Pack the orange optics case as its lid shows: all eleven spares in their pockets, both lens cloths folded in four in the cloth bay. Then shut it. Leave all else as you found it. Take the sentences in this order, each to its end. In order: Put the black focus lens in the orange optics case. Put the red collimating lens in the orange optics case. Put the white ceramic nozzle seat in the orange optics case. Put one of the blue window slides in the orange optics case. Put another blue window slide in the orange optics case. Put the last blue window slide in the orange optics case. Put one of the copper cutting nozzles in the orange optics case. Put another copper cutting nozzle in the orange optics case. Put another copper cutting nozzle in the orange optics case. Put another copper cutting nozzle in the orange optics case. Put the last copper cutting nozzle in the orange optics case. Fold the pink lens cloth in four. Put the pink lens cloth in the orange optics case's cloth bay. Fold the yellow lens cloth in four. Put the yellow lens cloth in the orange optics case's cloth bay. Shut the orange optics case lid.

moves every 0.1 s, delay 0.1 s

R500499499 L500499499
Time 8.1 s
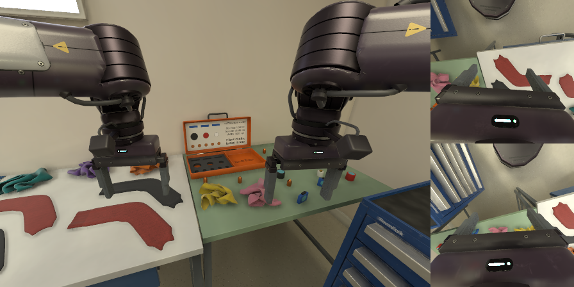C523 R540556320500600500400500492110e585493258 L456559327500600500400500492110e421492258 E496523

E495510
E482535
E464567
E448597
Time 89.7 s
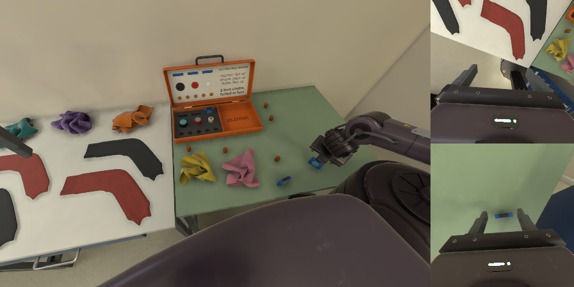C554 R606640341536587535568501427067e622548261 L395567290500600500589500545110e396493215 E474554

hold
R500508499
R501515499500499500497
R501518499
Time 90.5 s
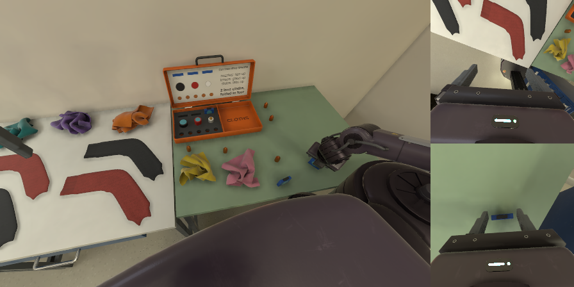C554 R607651341536587535570500428064e622548265 L395568290500600500589500545110e396493214 E474554

hold
hold
hold
hold
hold
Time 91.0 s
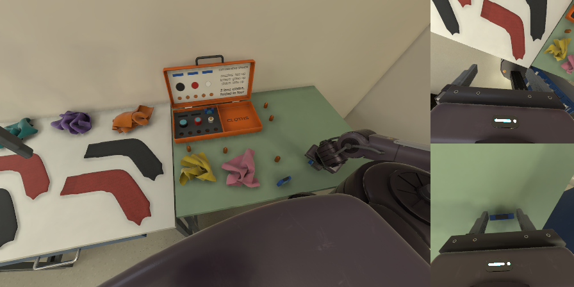C554 R607653341535587535570500429064e622549266 L395568290500600500589500545110e396493214 E474554

R499500499
R498500499
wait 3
R500499499500500500497
hold
hold
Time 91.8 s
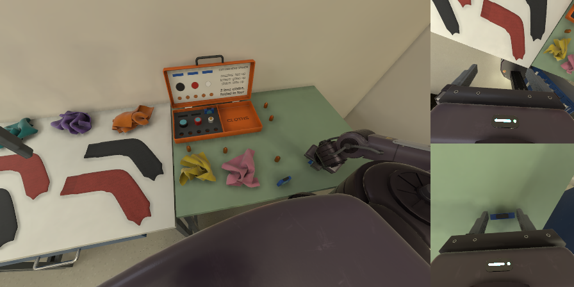C554 R607654341535587535570500429064e622549266 L395568290500600500589500545110e396493214 E474554

R499499499500500500497
R499499499500500500497
hold
R500499498500500500497
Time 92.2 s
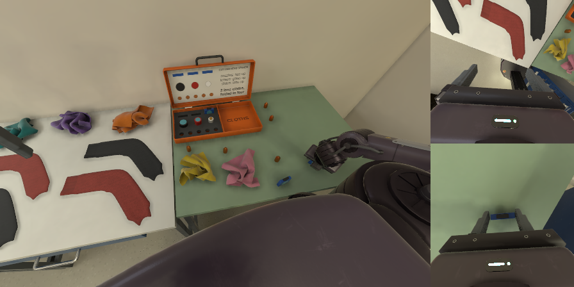C554 R606654341535587535570500429058e622549266 L395568290500600500589500545110e396493214 E474554

hold
R500499499500500500497
R500499499
R500499499500500500497
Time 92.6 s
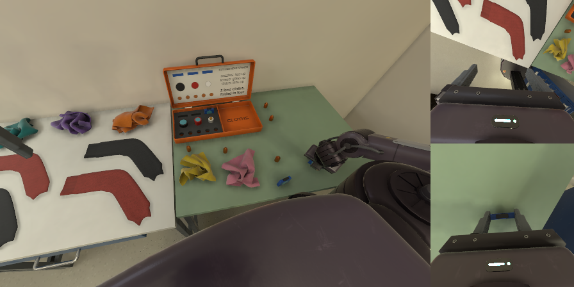C554 R606654341535587535570500429052e622549266 L395568290500600500589500545110e396493214 E474554

hold
R500499499500500500497
hold
R500499499500500500497
R500499499500500500497
R499499499501500500497
R499499499501500499497
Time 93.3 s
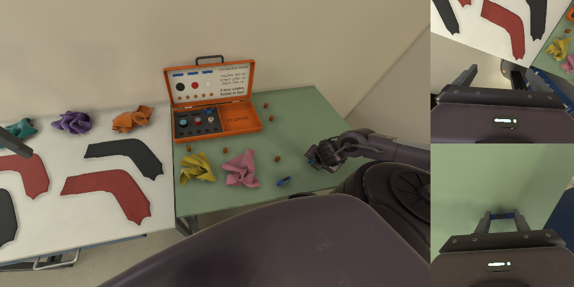C554 R607654341535587535570500429050e622549266 L395568290500600500589500545110e396493214 E474554

R500499498500500499497
R500499498500500500497
R500495499500499500497
R499486499500499500497
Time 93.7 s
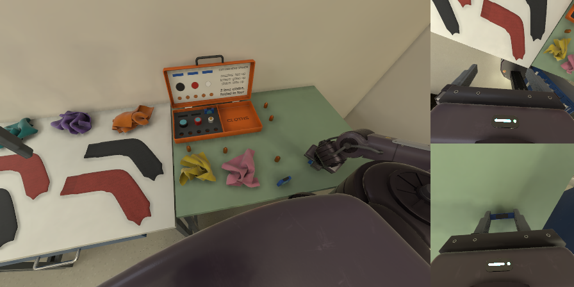C554 R607654340536586535570500429050e622549266 L395568290500600500589500545110e396493214 E474554

R497476500500499500497
R496467501500498500497e500501486
R490465504500496500497e500503491
R480468510500494500497e500504507
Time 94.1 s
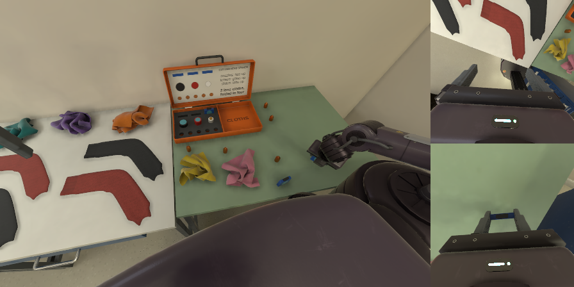C554 R606644341535587536572500430050e622549261 L395568290500600500589500545110e396493214 E474554

R469477517500492500497
R460488523500490500500
R456495525500489500500
R455497525500489500500
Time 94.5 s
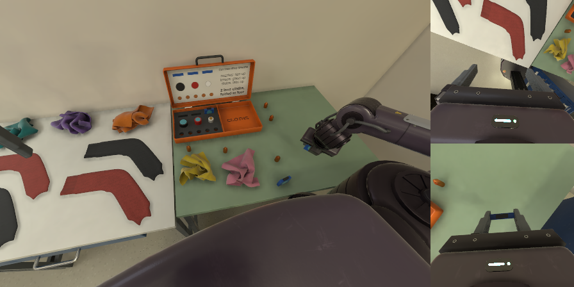C554 R590634350529587541581500441050e622550275 L395568291500600500589500545110e396493215 E474554

R455497524500489500500
R455497524501489500500
R455497524501489500500
R455497524500489500500
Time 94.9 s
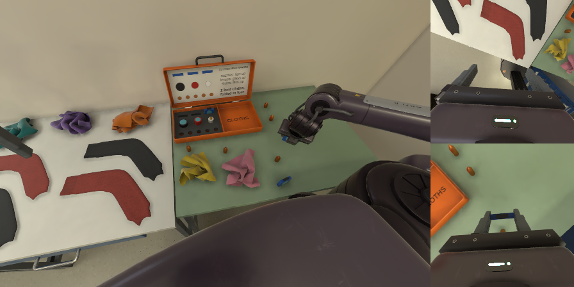C554 R573633360523587544589500454050e618550291 L395568290500600500589500545110e396493214 E474554

R455497524500489500500
R455497523500489500500
R455497523500489500500e473497537
R454496524501489501500
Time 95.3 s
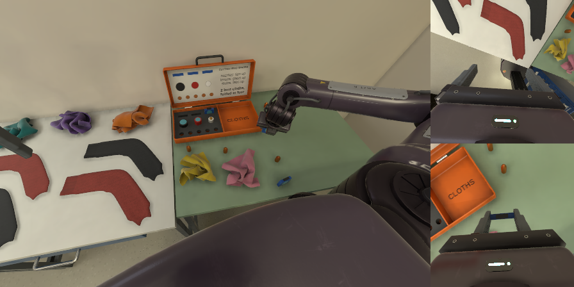C555 R553633371515587547595500470050e608551309 L395568290500600500589500545110e396493214 E474554

R455496524501489501500
R456499522500490500500
R457499522500491500500
R458499521501492500500
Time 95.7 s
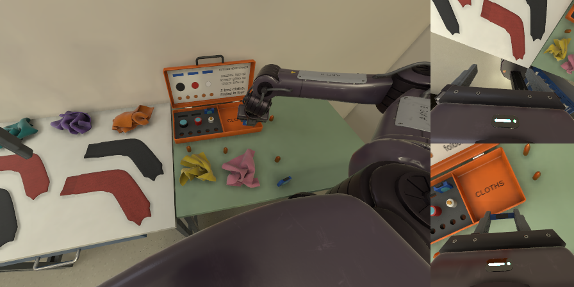C555 R533632382507587549599500485050e595550322 L395568290500600500589500545110e396493214 E474554

R459499520501494500500
R460500520500494500500e465500521
R461501519500494501500e466499517
R461500519501494501500
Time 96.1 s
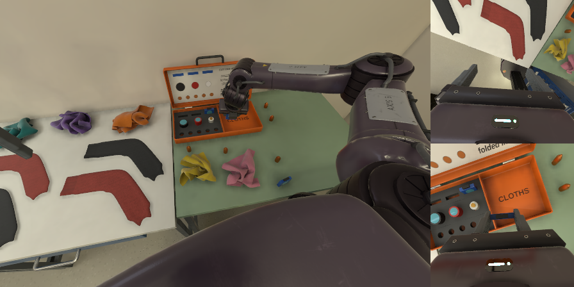C555 R515633391502587550600500496050e580551332 L395568290500600500589500545110e396493213 E474554

R461501519501494500500
R460501520500494500500
R460501519500494500500
R460501519501494500500
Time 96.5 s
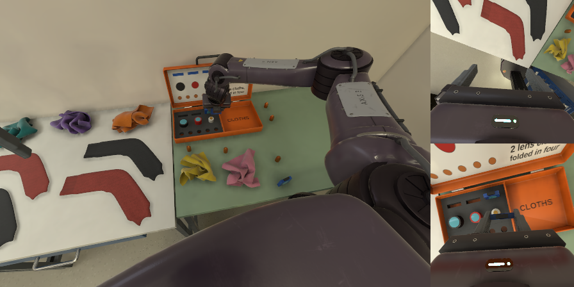C555 R495633402497587549600500506050e560552338 L395567290500600500589500545110e396493213 E474554

R461501519501494500500
R461501519500494501500
R468505516500495501500
R480512511501497500500
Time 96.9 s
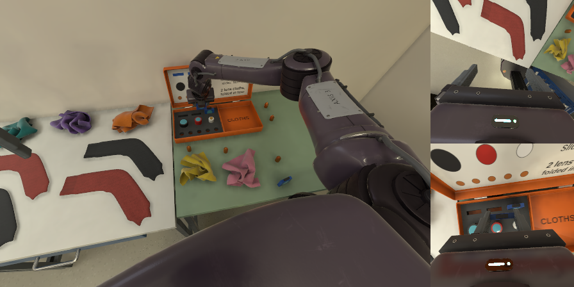C555 R480634410493587549599500514050e547553339 L395567290500600500589500545110e397493213 E474554

R491516506501498500500
R499517502500499501497
R502514500500500501497
R502511499501500500497
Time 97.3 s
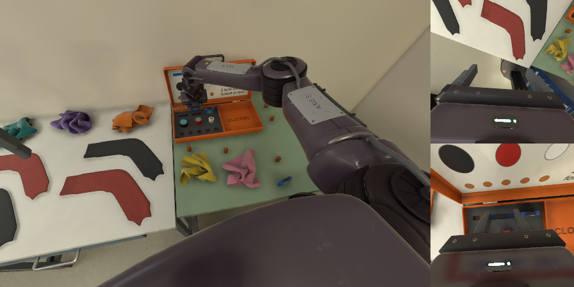C555 R474641413491587549598500518050e539557338 L395567290500600500589500545110e397493213 E474554

R501508499501500500497
R501508499
R501507499
R501505499500500500497
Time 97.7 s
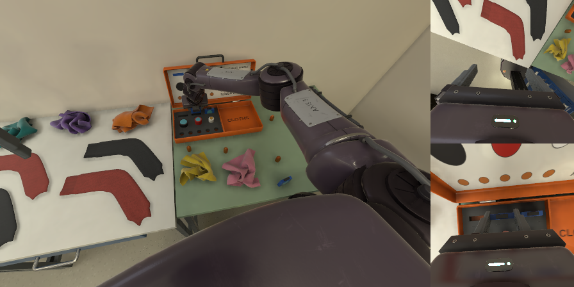C555 R474646413491586549598500518050e538560338 L395567290500600500589500545110e397493213 E474554

R501502499500500500497
hold
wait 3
R502499499
R503499499
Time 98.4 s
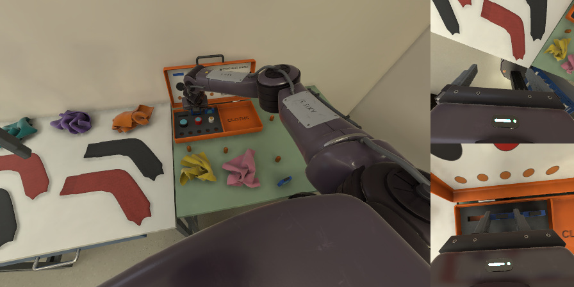C555 R474648413491587549598500518050e537561338 L395567290500600500589500545110e397493213 E474554

hold
hold
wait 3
R500500498
R500501498
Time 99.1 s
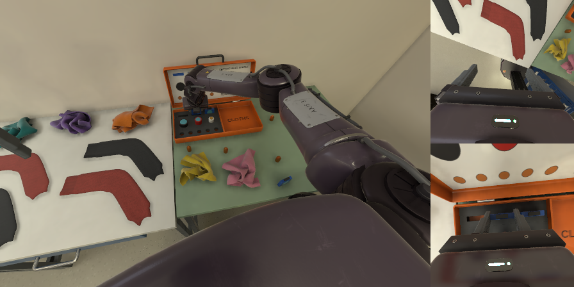C555 R474648413491587549598500518050e538561338 L395567290500600500589500545110e397493213 E474554

R501502499
R501503499500500500497
R501504499
R502504499500500500497
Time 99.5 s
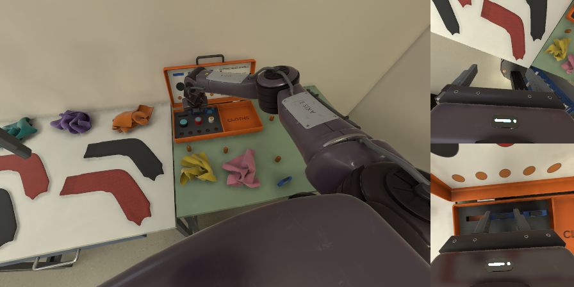C555 R474649413491587549598500518050e537561337 L395567290500600500589500545110e397493213 E474554

R502504499500500500497
R501503498500500500497
R501502498
R501501499
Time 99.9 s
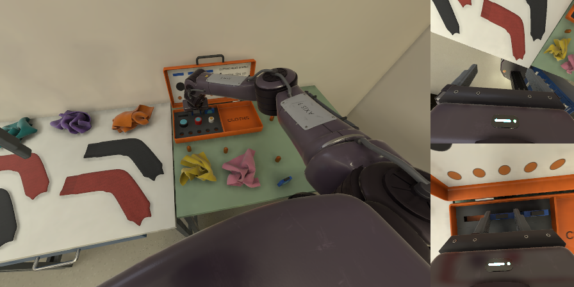C555 R474651413491587549598500518050e536562337 L395567290500600500589500545110e397493213 E474554

R501501499
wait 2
R501499499500500500510
R501499499500500500508
hold
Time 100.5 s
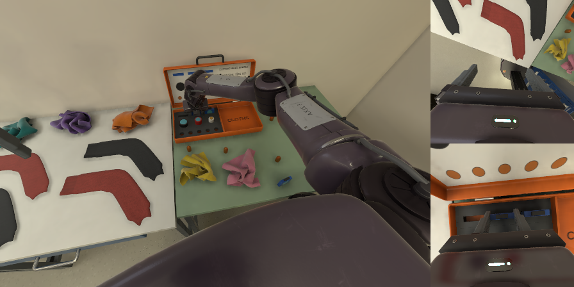C555 R474652413491587549598500518050e536563337 L395567290500600500589500545110e397493213 E474554

hold
hold
hold
hold
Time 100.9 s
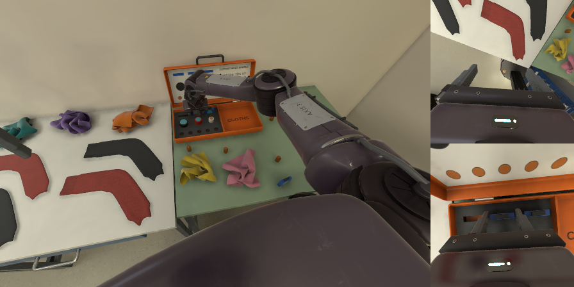C555 R474652413491587549598500518058e536563337 L395567290500600500589500545110e397493213 E474554

hold
R501491498
R501481498
R503471498
R507466496e512481503
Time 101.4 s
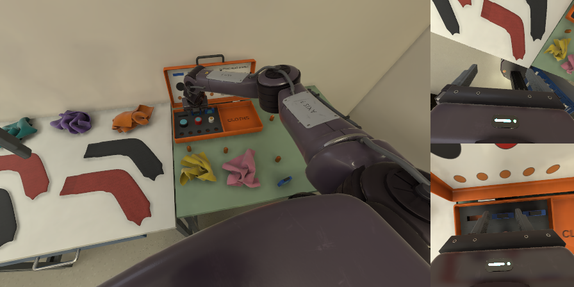C555 R474647413491587549598500518058e537561337 L395567290501600500589500545110e397493213 E474554

R517470488e525480504
R529479480500499500500
R538490475500498500500
R541494473500498500500
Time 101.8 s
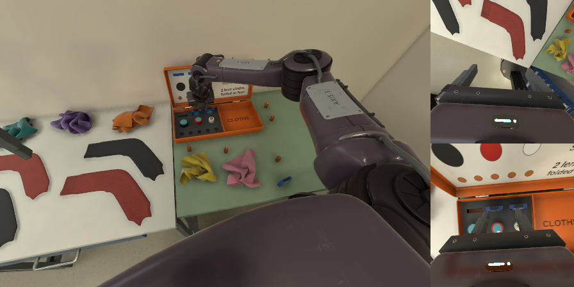C555 R483635407491586550598500519058e550553339 L395568290501600500589499545110e397493213 E474554

R542498471499498500500
R541498471
R541499471500498500500
R541499472
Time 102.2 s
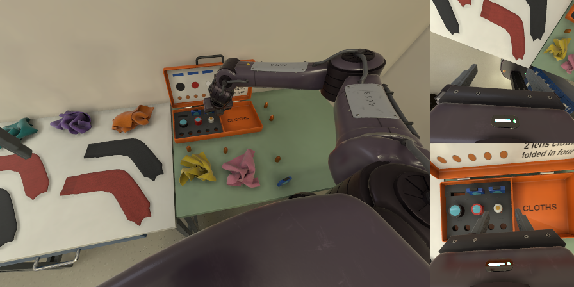C555 R501634395489586549598500521058e572551335 L395568290501600500589500545110e396493213 E474554

R541498472499498500500
R541498471
R541498471500498500500
R540498471
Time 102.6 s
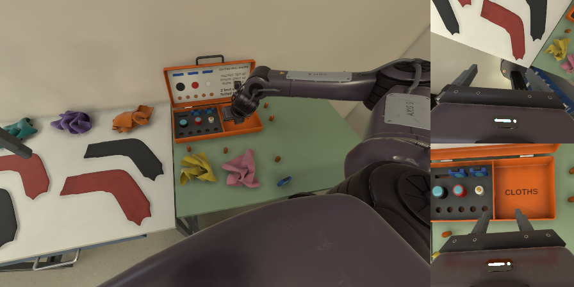C555 R519634382488586549597500524058e592551325 L395568290501600500589500545110e396493213 E474554

R538499469500498499500
R537500467
R535502466500498500500
R533503464500498500503
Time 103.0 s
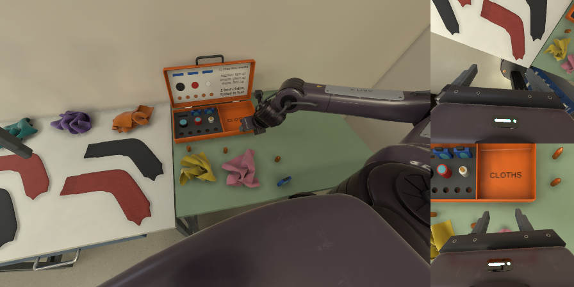C554 R535633369487586549596500527058e609551308 L395568290500600500589500545110e396493214 E474554

R531503461499498500500e524499450
R529504460499497500505e520499446
R526505459500497500500e515498443
R525507457500497500500e511495440
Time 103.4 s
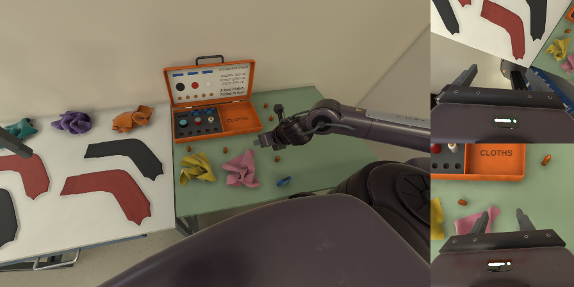C554 R549636353485587548595500531063e620551284 L395568290500600500589500545110e396493214 E474554

R524507457500497500500e505491439
R522507459500497500504e498485443
R515505469e496487460
R509503480500499500500e496492475
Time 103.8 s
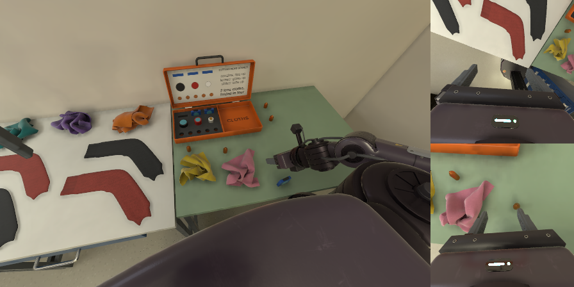C554 R559639335483587547594500534067e622546258 L395568290500600500589500545110e396493215 E474554

R507502486500499500500e496495480
R508502486e495496479
R511502485500499499500e492509468
R510502484e483538447
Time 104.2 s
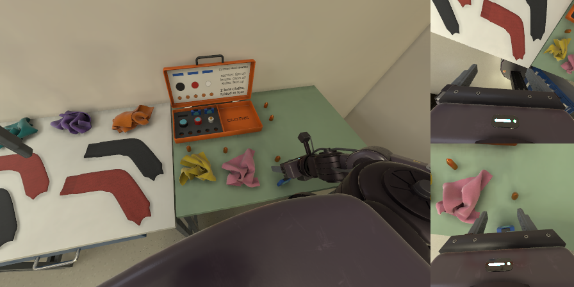C554 R563639328483587547593500536067e620543246 L395568290500600500589500545110e396493214 E474554

R506503483500499501500e482531454
R503503487e489509480
R502502495
hold
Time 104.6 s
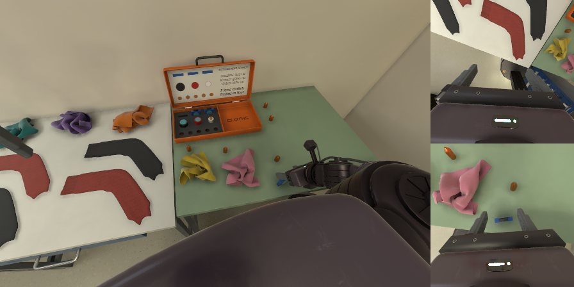C554 R565641323482586547593500537067e614553230 L395568291500600500589500545110e396493215 E474554

hold
hold
hold
R500499498
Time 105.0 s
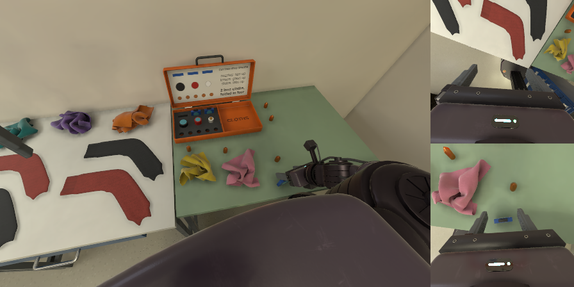C554 R565641323482587547593500537067e614553229 L395568290500600500589500545110e396493215 E474554

hold
R499500499
hold
R500500499
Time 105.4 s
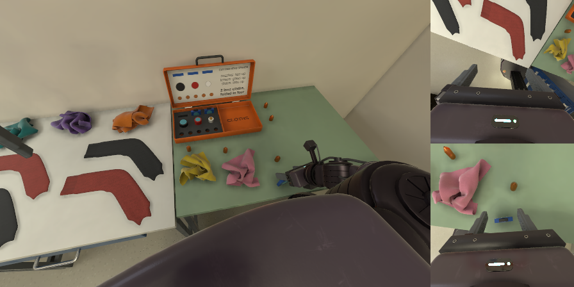C554 R565641323482587547593500537067e614553230 L395568291500600500589500545110e396493215 E474554

hold
hold
R500506499500499500500e504497507
R500513499500498500500e508492515
R500517499500498500500e511490520
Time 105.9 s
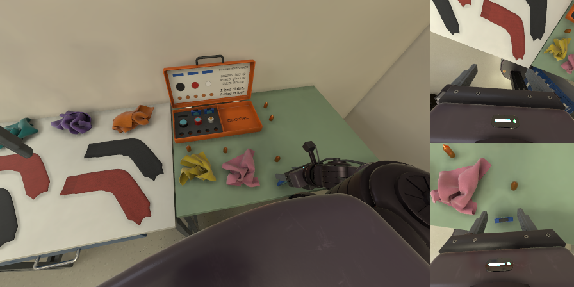C554 R565645323481587546592500538067e615551233 L395568291500600500589500545110e396493215 E474554

R500516500500498500500e510492522
R500509499e505496513
hold
hold
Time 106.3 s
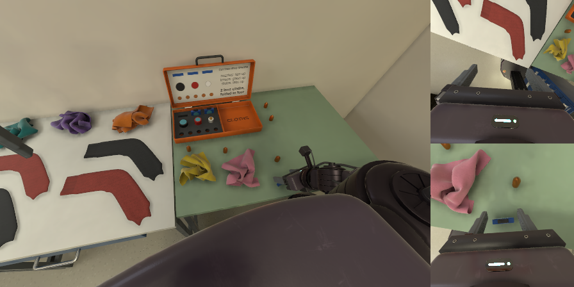C554 R565649323480587546592500540067e618549238 L395568290500600500589500545110e396493214 E474554

R500499499
hold
hold
R500500500
R500500501
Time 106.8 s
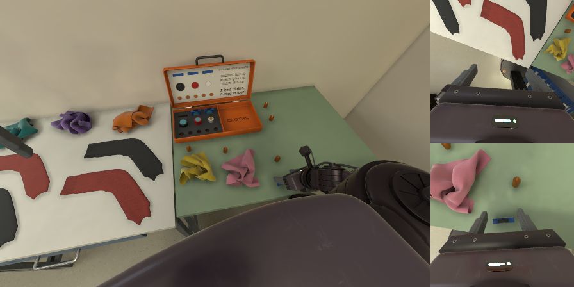C554 R565649323480587546592500540067e618549238 L395568291500600500589500545110e396493215 E474554

hold
hold
hold
R501503496500499500500
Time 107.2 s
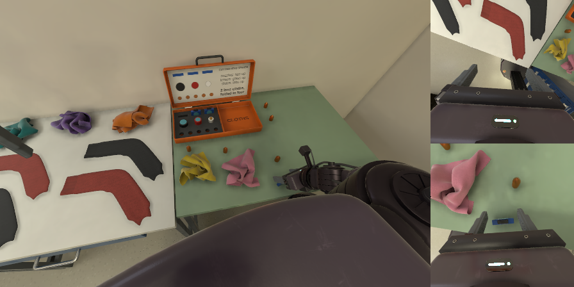C554 R565649324480587546592500540067e618549239 L395568290500600500589500545110e396493215 E474554

R502507494500499500497e503496505
R503509493e503494508
R503509494501499500500e502495506
R502506495e501497503
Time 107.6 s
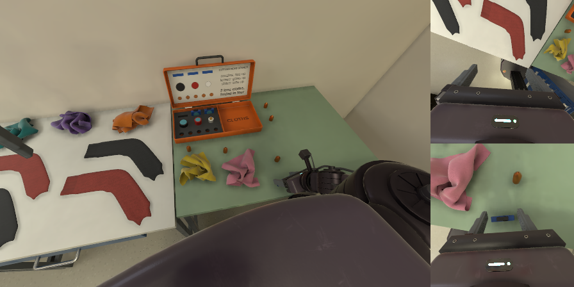C554 R566652321480587545591500541066e618548241 L395568290500600500589500545110e396493215 E474554

R501501498500500500500
R500499499
hold
hold
hold
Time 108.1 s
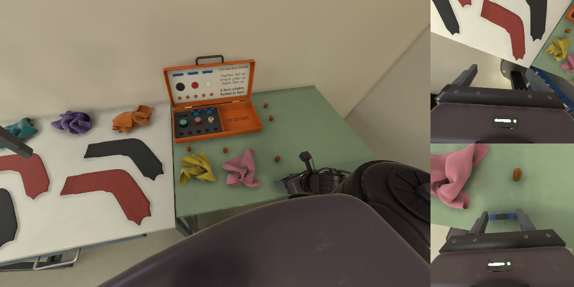C554 R566653321480587545591500541064e619547242 L395568291500600500589500545110e396493215 E474554

R500499499500500500497
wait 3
R500500499500500500497
R500500499500500500497
hold
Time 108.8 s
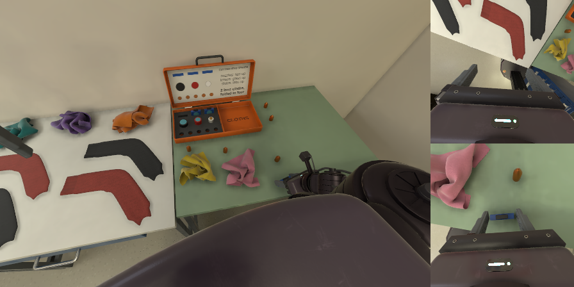C554 R566653321480587545591500541061e619547242 L395568291500600500589500545110e396493215 E474554

R500499499500500500497
hold
R500499499501500500497
hold
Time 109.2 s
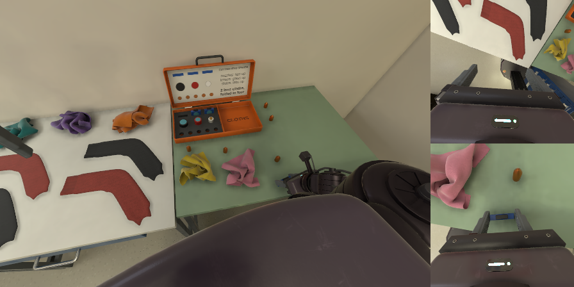C554 R566653321479587545591500541055e619547242 L395568291500600500589500545110e396493215 E474554

R500500499500500500497
hold
R500500499500500500497
hold
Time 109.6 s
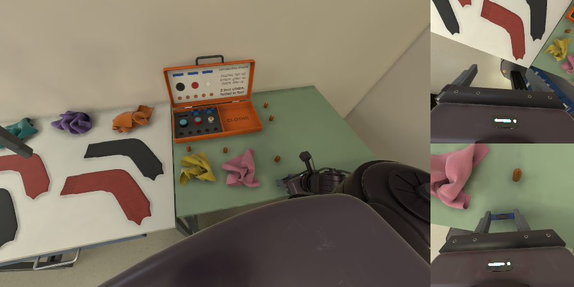C554 R566653321480587546591500541050e619547242 L395568291500600500589500545110e396493215 E474554

R500500499500500500497
R500500499500500500497
R500500499500500500497
R500500499500500500497
R500500499500500500497
R500500499500500500497
R500497500500500500497
R499491501500500500497e501492505
R498484504500500500497e502484509
R497477508500500500497e502478514
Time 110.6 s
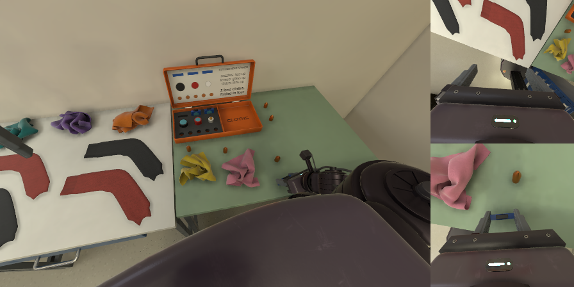C554 R566650322480587546591500541050e619543243 L395568291500600500589500545110e396493215 E474554

R493471515500501500497e502482517
R489467523500502500497e503493517
R484468529500502500497e505506524
R478472531500503500500e507512536
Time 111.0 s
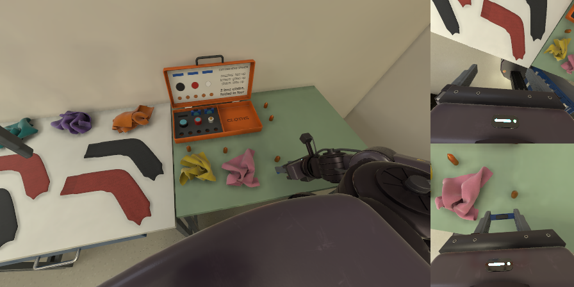C554 R561636332480587546592500539050e620539251 L395568291500600500589500545110e396493215 E474554

R472480531501503500500e507515550
R465490530501503500500e503517564
R461496528e496517571
R460497527500502500497
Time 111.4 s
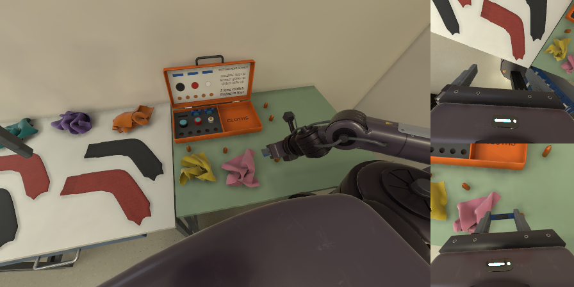C554 R546631345482587547593500536050e621546277 L395568290500600500589500545110e396493215 E474554

R461496527500503500500
R460497527500503500500
R460497526500502500500
R461497526501502500500
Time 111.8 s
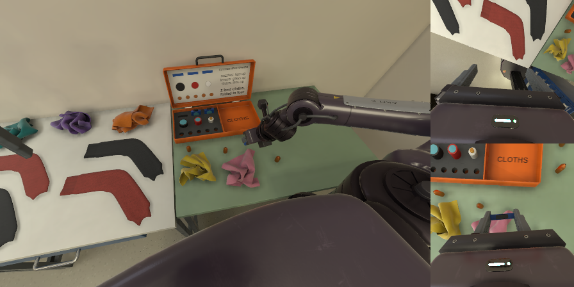C554 R529630357484587547595500532050e611551305 L395568290500600500589500545110e396493214 E474554

R461497526501503500500
R460497526500503500500e459504544
R460498527500502500500e457501538
R461499527500502500500
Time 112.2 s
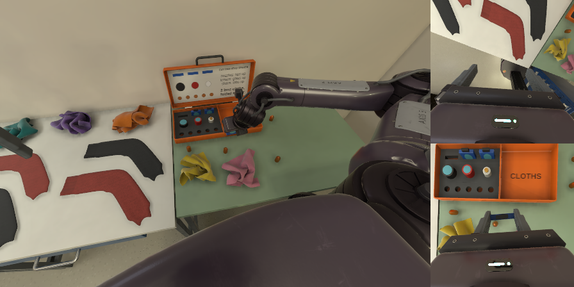C555 R514630368486587548596500528050e598553320 L395568290500600500589500545110e396493214 E474554

R462499526500502500500
R463500525501502500500
R464501524501502501500
R465501523
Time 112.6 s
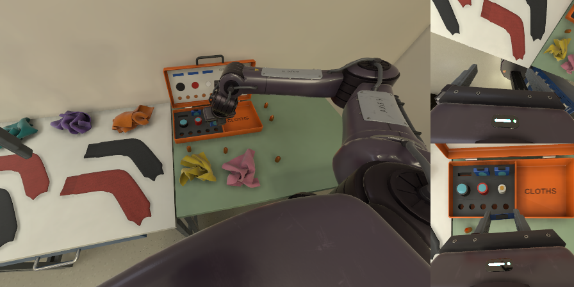C555 R495630382488587548597500525050e575555334 L395568290500600500589500545110e396493213 E474554

R466501524500501500500
R466502524501502500500
R466502524501502500500e456500508
R466503524501502500500
